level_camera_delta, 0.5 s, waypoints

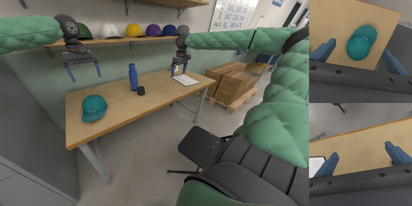R 181 276 762, 0 100 0, -81 0 -58, 110. L -354 207 519, 0 100 0, -81 0 -58, 110. Camera 508, 0 59 81, 100 0 0

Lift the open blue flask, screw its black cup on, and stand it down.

R484504504500500500500 L515520520488536534500
